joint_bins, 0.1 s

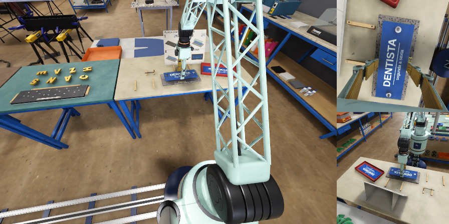R joints 3 47 88 0 45 -95, 904 -42 941, 1 0 -100, -100 -4 -1, 109. Torso joints 146. Base. Camera 52 199 1565, 57 -9 -81, -15 -99 0

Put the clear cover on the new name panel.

128 128 128 128 128 128 176 128 128 128 128
